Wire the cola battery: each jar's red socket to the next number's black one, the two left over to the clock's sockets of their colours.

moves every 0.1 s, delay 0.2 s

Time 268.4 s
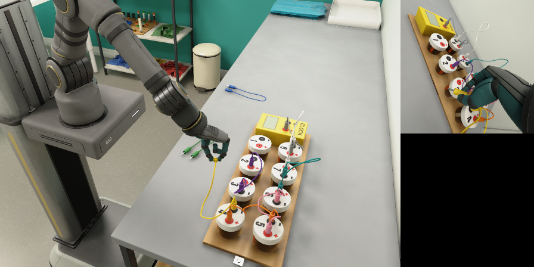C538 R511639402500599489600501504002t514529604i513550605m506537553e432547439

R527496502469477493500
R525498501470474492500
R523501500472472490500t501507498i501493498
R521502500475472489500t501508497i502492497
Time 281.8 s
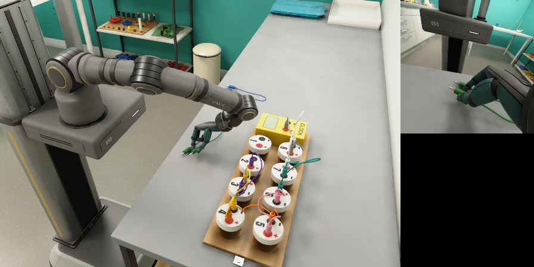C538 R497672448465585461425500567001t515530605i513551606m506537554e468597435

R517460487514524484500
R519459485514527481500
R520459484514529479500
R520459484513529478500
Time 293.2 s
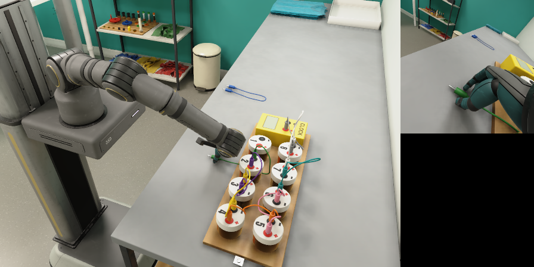C538 R514677443469594514540500592010t513523605i513556606m505536562e456590418

Rt500504500i501491499
Rt500504500i501490499
Rt500505500i501490499
Rt500503499i501493498
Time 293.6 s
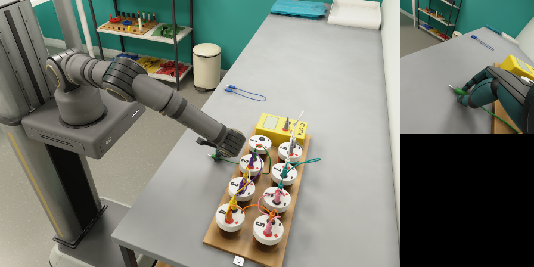C538 R514677443469594514540499592003t513528605i513552607m505536563e456590418

Rt501508497i502488495m500500498
Rt501513495i503483493m500500497
Rt501514495i503482492
Rt501516494i502482492m500500497
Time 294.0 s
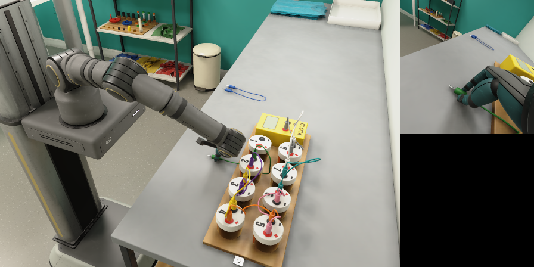C538 R514677443469594514540499592001t513529604i514550607m505536562e456590418

Rt501515495i501482493m500500497
hold
Rm500500497
R500503498
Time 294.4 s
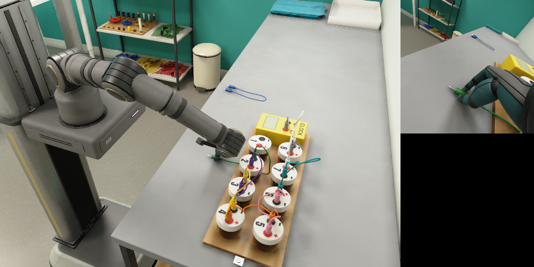C538 R514677443469594514540499592001t513529604i513549606m505536558e456590418

R499500498
R499496498499500499500m500500498
R500488499498501498500
R501481499498502496500
R501481500498502496500t502512496i502488495m500501498
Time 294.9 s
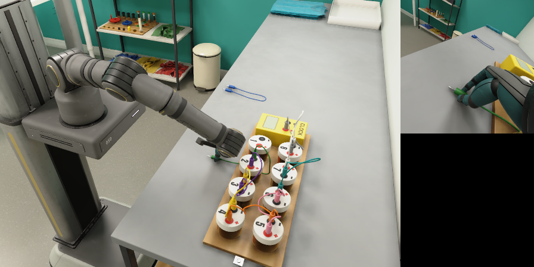C538 R514677442469594514540500592001t513529605i513548606m505537555e456590418

R501488500499501497500t501508498i501491497
R500494500t501509497m500501499
Rm500500501
Rt502509497
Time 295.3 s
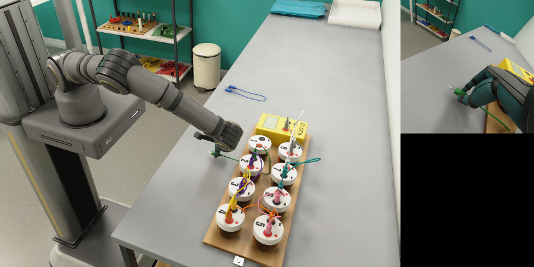C538 R514672442473595512542500591002t513528605i513549606m506538553e454584417

hold
R500497500500500499500
R503485500497502494500
R507470500494505487500
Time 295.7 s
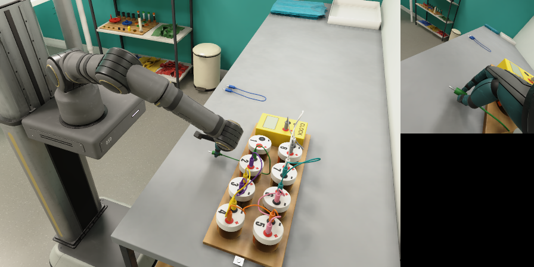C538 R514671442473596512542500591002t513529604i513549606m506537554e454584417

R512456500490507479500
R515448500487509473500
R518445500484511470500
R519445500482511469500
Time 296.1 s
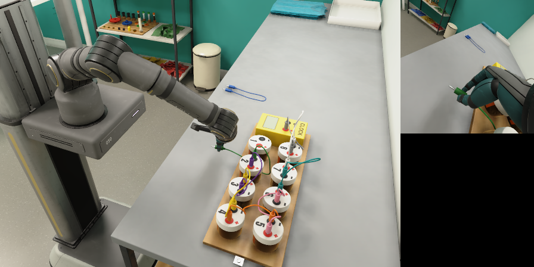C538 R517663442487599507546500589002t513529604i513549606m506537554e450577417

R519448500481512469500
R520452501480511469500
R522461501479512470500
R524469501478511470500
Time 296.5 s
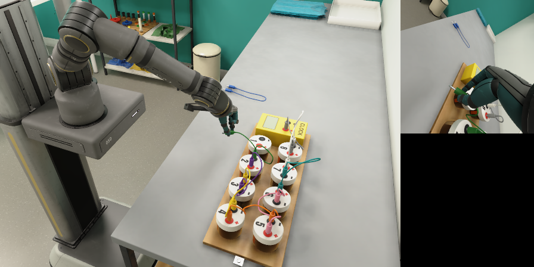C538 R524647442518597487556500583002t513529604i513549606m506537554e438560421

R525480501477512471500
R526487501477511471500
R527492501476511472500t501510498
R528495501475511473500t500511497i502488496
